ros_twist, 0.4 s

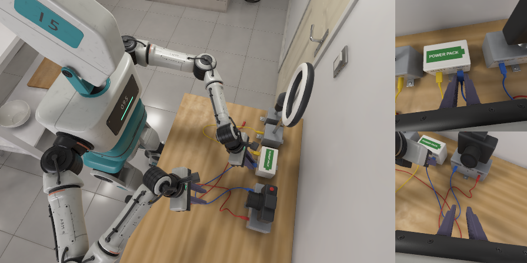R 470 -190 1002, 45 13 -88, 26 -96 0, 28. L 632 16 902, 50 0 -87, -1 -100 0, 16. Base. Camera 514 -341 1827, -14 43 -89, 96 27 -2

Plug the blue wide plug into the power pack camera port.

right_twist: {linear: {x: 0.000, y: 0.000, z: 0.000}, angular: {x: 0.00, y: 0.00, z: 0.00}}
right_gripper: {position: 0.028}
left_twist: {linear: {x: 0.014, y: -0.001, z: 0.001}, angular: {x: 0.00, y: 0.00, z: 0.00}}
left_gripper: {position: 0.000}
cmd_vel: {linear: {x: 0.000, y: 0.000}, angular: {z: 0.000}}
